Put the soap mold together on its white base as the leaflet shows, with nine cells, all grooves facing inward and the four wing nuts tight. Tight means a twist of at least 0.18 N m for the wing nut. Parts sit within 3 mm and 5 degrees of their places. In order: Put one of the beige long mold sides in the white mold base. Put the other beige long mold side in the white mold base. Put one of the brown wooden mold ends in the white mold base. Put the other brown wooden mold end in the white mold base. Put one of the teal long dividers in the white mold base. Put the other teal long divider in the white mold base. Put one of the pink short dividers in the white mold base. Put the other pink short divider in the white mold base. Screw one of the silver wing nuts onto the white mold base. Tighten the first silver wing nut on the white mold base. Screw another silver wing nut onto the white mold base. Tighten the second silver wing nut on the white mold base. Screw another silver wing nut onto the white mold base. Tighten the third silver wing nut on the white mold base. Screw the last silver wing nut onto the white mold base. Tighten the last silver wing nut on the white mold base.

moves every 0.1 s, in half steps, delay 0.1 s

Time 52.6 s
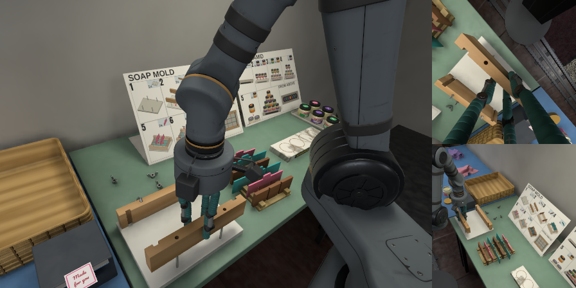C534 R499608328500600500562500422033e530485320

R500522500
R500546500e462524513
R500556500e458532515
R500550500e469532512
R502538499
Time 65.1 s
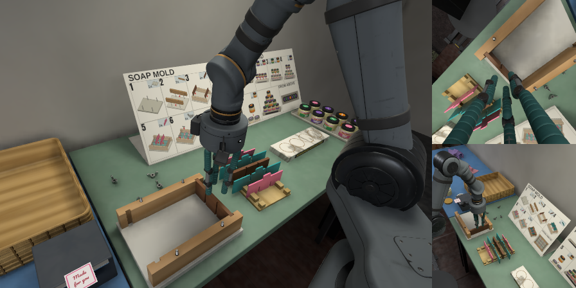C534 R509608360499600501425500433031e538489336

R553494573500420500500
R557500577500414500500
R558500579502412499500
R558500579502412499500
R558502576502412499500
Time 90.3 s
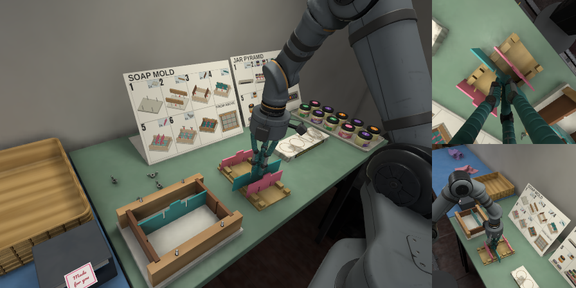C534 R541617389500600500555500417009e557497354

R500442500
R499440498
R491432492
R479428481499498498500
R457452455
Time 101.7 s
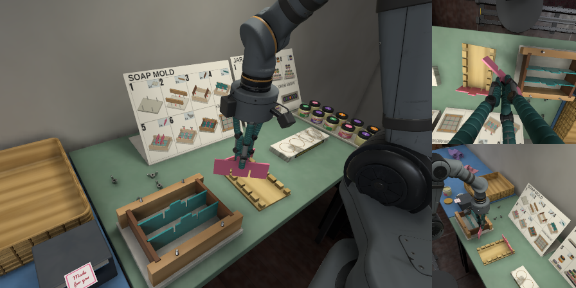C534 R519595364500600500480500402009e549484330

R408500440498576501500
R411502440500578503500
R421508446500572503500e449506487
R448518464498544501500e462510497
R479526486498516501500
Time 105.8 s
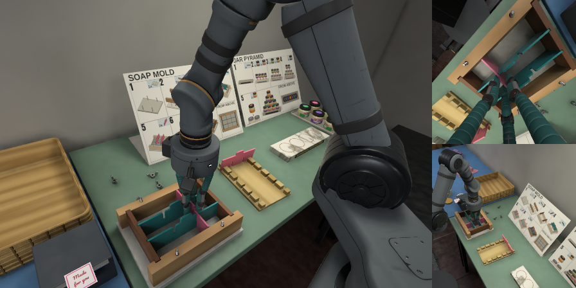C534 R494618348500600500422499438017e521494334

R511428520501514502500
R520442538500530500500
R533468563499548498500
R544490580499562498500
R550500591500568500500
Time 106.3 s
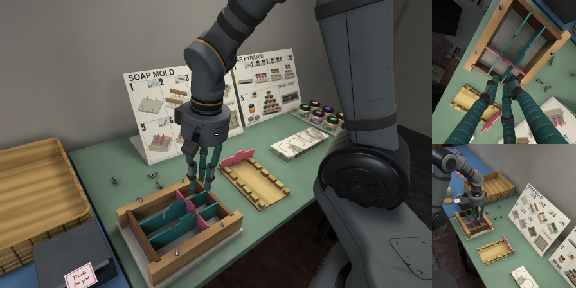C534 R500604358499600500408499461025e533488332

R550500591500570500500
R548500589502570499500
R548502589502568499500
R550500591502570499500
R550500591502570499500
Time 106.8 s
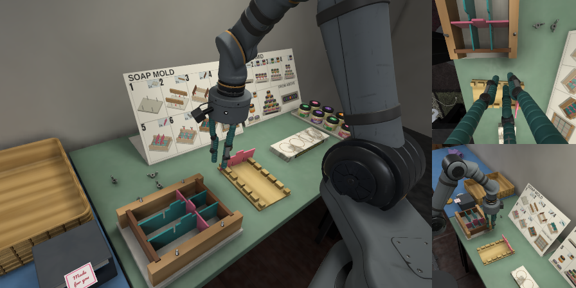C534 R513604382499600499403499524025e539491345

R548500589502570499500
R547502588502568499500
R545508585502564499500
R539514574502556499500
R523522545502536499500
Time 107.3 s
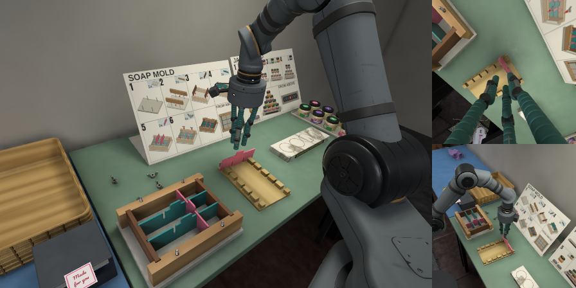C534 R526605405499600499436500577025e543498358

R508528517
R500522503
R497512500
R499506498
R499504498
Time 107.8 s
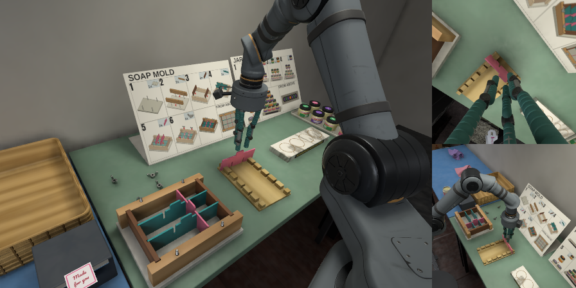C534 R528610409500600500444500583025e544502364

hold
R500500500
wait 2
R505508493
R510518487e513502500
R505530493
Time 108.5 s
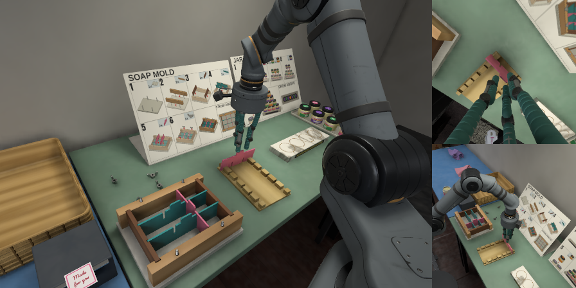C534 R529611408500600500444500583025e544502364

R498538504
R492538509
R493530508
R500516503
hold
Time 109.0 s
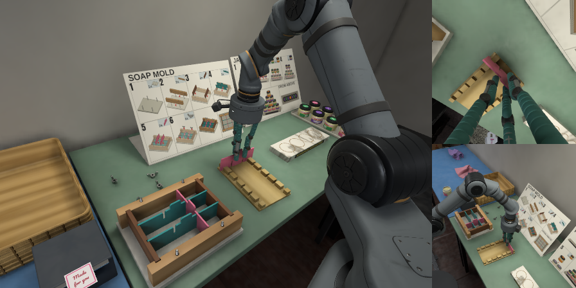C534 R528620409500600500444500583025e543507368

hold
R500498500500500500475
hold
hold
hold
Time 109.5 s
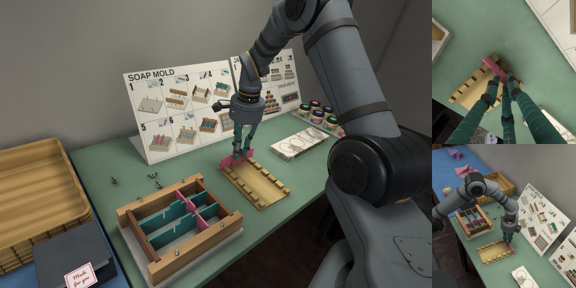C534 R528620409500600500444500583018e543507368

hold
hold
hold
hold
hold
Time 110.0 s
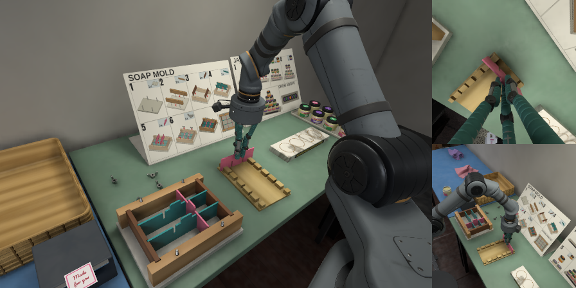C534 R528620409500600500444500583009e543507368

hold
R500486500
R498470501
R500454500
R500444500500500500500
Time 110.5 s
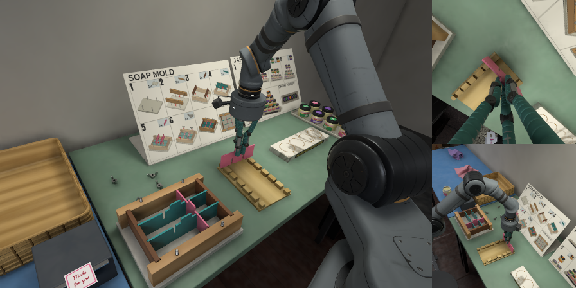C534 R528616409500600500444500583009e544506366

R500440500
R499440498500498500500
R492432491500492500500
R483428475499484498500
R465450446499466498500
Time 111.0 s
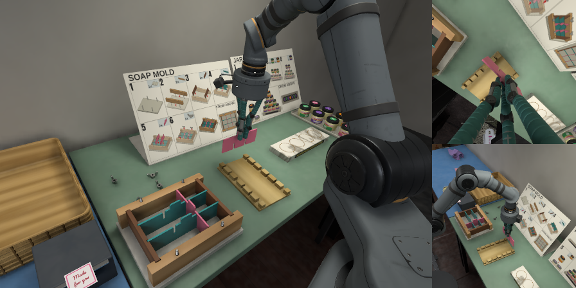C534 R528598408499600501441499581009e546498359

R449482420499448498500
R442500408499440498500
R442502408497440500500
R442500408498440501500
R443500410498440501500
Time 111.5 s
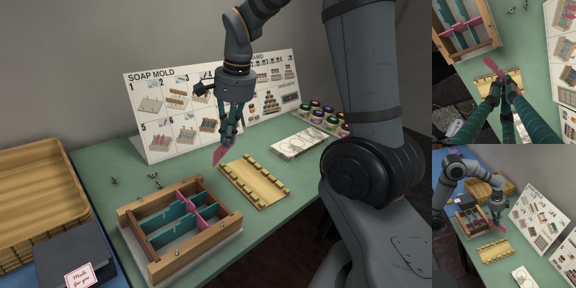C534 R514594386500600501410499543009e541490345

R442500408497440500500
R440500409497440500500
R440500409497438500500
R442500408497440500500
R443500410498440501500e478498466
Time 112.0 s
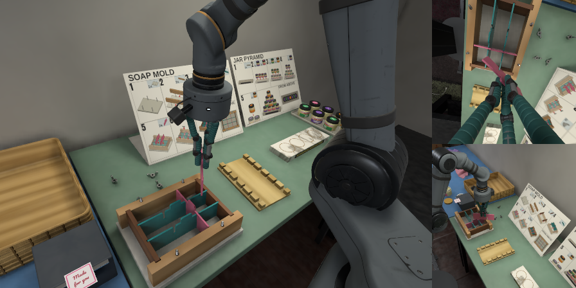C534 R498594362500600500401500488009e535486333

R443500410500440500500e477500468
R444504411498440501500
R448510419497446500500
R466520448497466500500
R487528480
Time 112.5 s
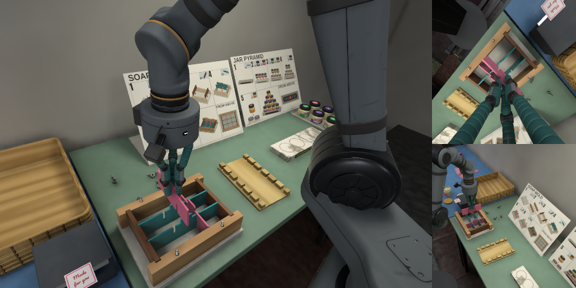C534 R483596339500600500420501439009e527486324

R499524498
R503514503
R501506502
R500502500
hold
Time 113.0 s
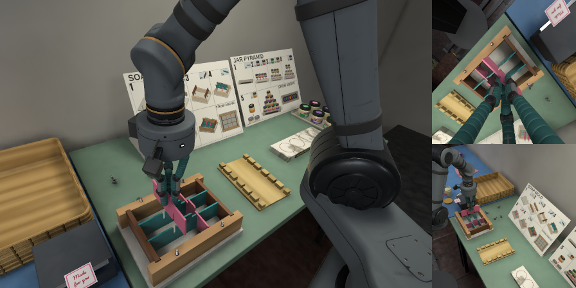C534 R482600338500600500422500438009e523487324

hold
hold
R500510500
R500520500
R500522500
R500518500
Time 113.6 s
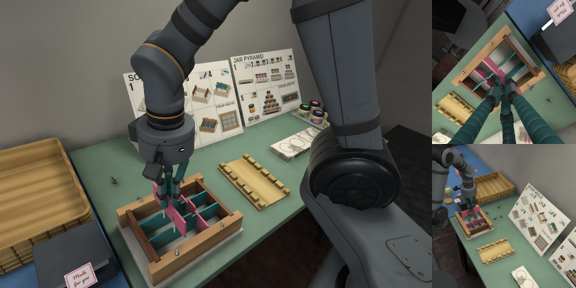C534 R482604338500600500422500438009e521488325

R500514500
R500512500
R500516500
R500520500
R500524500
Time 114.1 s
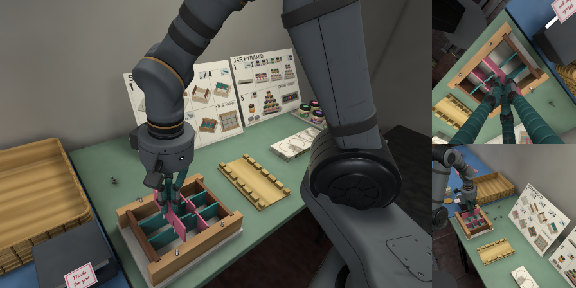C534 R482608338500600500422500438009e518490326

R500524500
R500520500
R502514499
R500508500
hold
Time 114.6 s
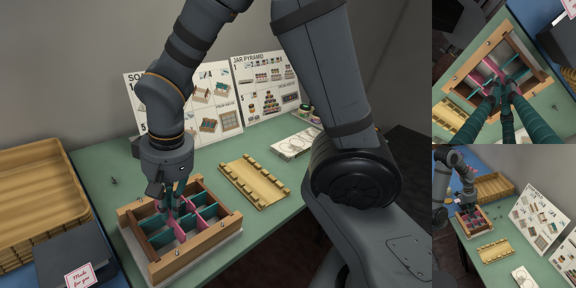C534 R482613338500600500422500438009e516492327

hold
hold
R499514498
R499528498
R500528500
R500516500
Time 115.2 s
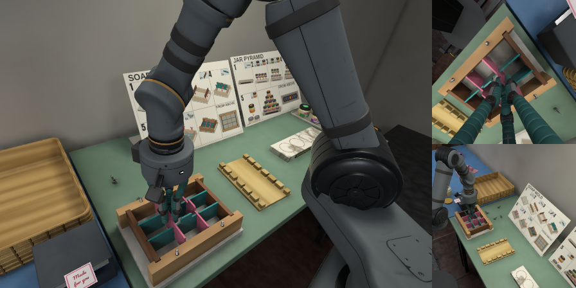C534 R482616338500600500422500438009e513494327

hold
R502504499501500502510
R500502500501500502508
hold
R498500501500500500500
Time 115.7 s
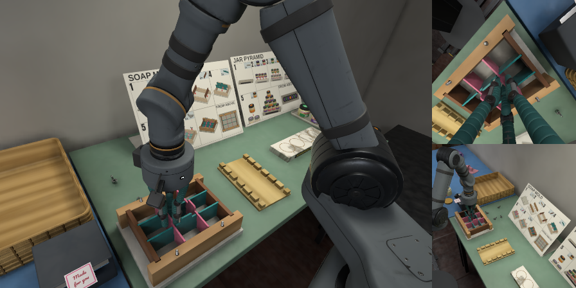C534 R482618338499600500422500438013e512495328

R500500500
hold
hold
R500486500
R500472500
R500458500
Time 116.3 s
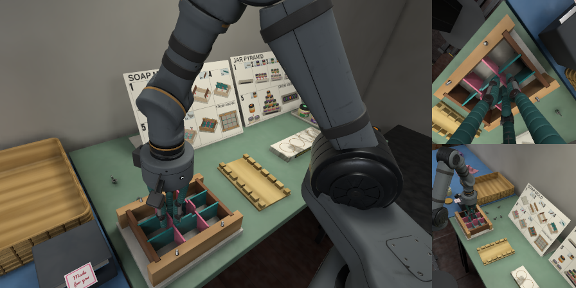C534 R482617338500600500422500438017e513494328

R497452503500496500523
R486458511500470500500
R472468523500442500500
R459482533499418498500
R453496538500404497500
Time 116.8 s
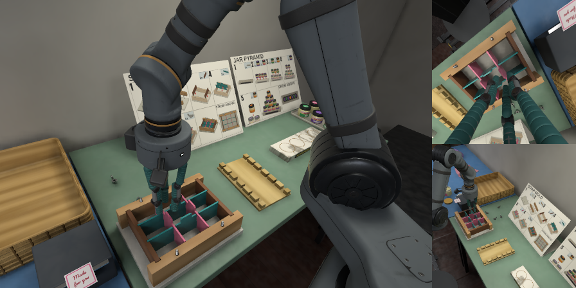C534 R479606341499600500437499422028e518490326

R450502540500398500500
R450502540501394502500
R451500542501396502500
R450500540501396502500
R450502540501396502500
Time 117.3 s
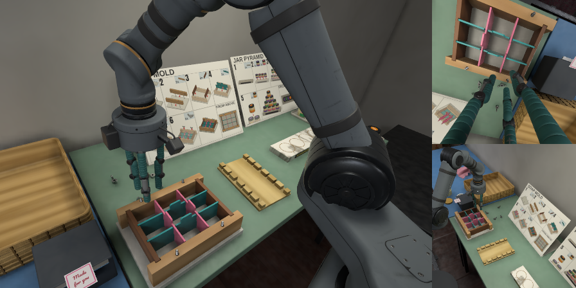C534 R466605351500600499525499403040e509497332

R452504539501398502500
R458514534501412502500
R467526526503432500500
R483540514503462500500
R494548505501486502500
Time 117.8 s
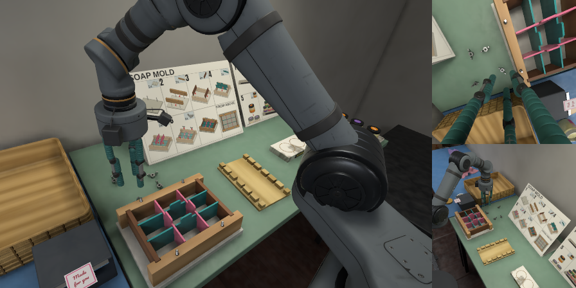C534 R455608361500600500589500454040e500505337

R500552500
R503552500
R500542500
R500530500
R500518500
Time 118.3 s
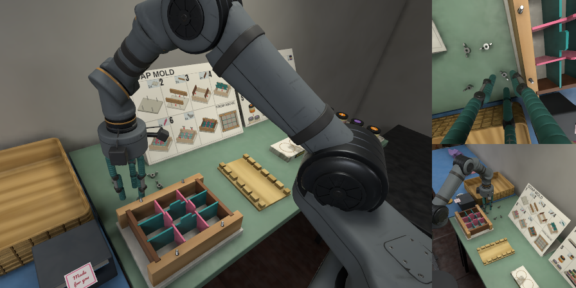C534 R454621361500600500591500460040e495512340

R500510500
hold
R500502500
hold
hold
hold
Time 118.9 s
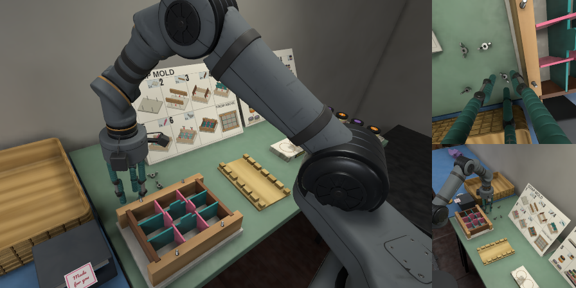C534 R454624361500600500591500459040e495513340

R500504500
R500510500
R500520500
R499526498
R499524498
R500518500
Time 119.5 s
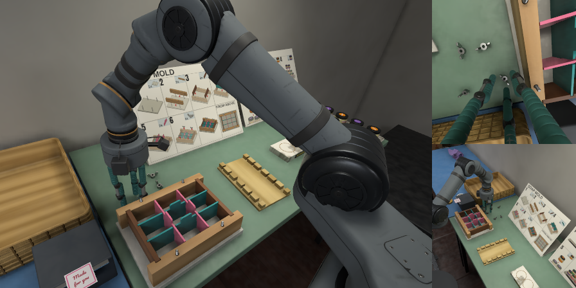C534 R454628361500600500591500459040e493516341

R500510500
hold
hold
R500500500500500500460
hold
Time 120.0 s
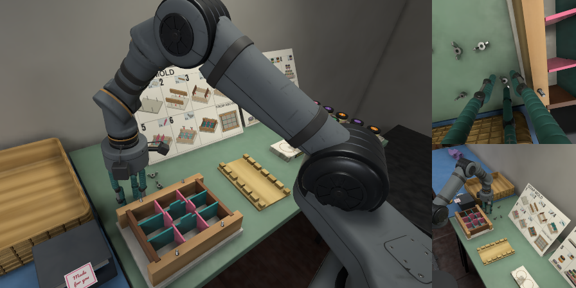C534 R454630361500600500591500459040e492517341

hold
hold
hold
hold
hold
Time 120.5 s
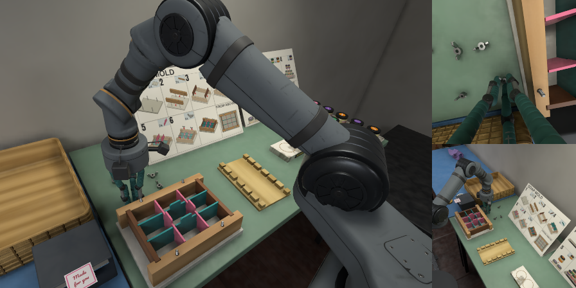C534 R454630361500600500591500459016e492517341

hold
hold
hold
R500484500
R500466500
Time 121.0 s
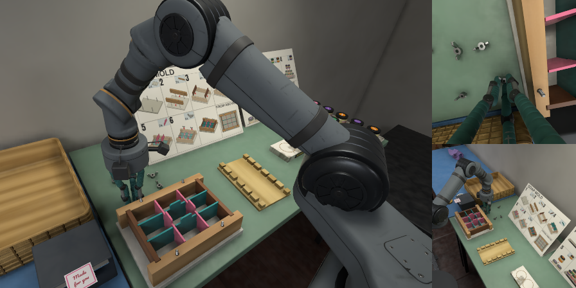C534 R454630361500600500591500459015e492517341

R500450500
R502440499
R500436500
R500434500e524474491
R502426499
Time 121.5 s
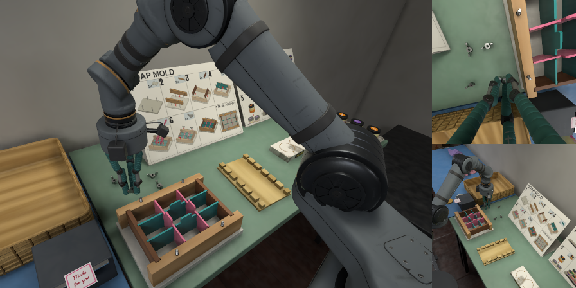C534 R454615361499600500591501459015e497509339

R505420493500498500500
R523434471500484500500
R541458446499466498500
R557480431499454498500
R562494424499450498500
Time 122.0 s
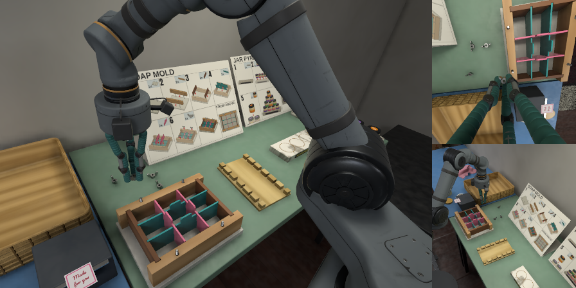C534 R460599353499600501597501475015e507499333

R564500420499450498500
R564500420500450497500
R564500420499450498500
R563500422497450497500
R564500420497450497500
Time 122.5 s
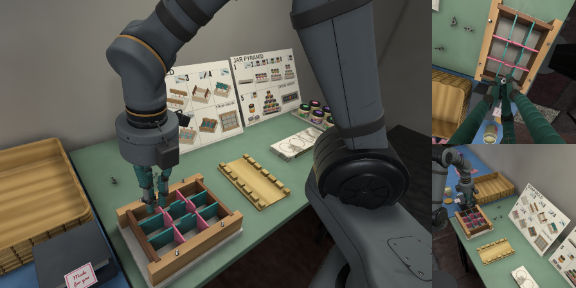C534 R477599332499600501598501522015e521489322

R561502426499452498500
R548508441499462498500
R532514459497474497500
R514518479497488497500
R503518495
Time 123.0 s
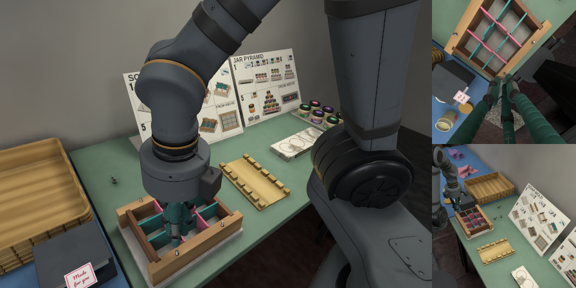C534 R489602316500600501584500554015e530485315

R502514499
R500510500
R500506500
R498504501
hold
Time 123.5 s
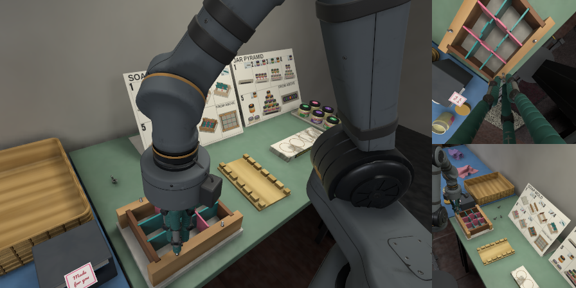C534 R489604316500600500585500553015e528486315

R500502500
hold
hold
hold
R500510500
R497520500
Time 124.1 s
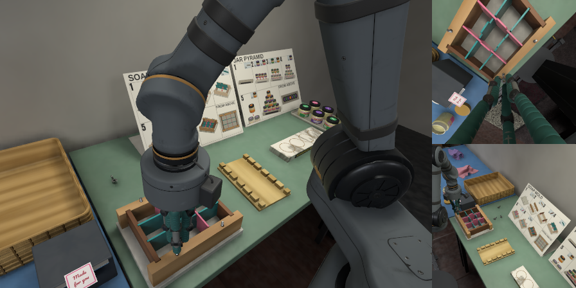C534 R489604316500600500585500553015e527486315

R497524500
R499522498
R499518498500500503500
R500514500
R500512500
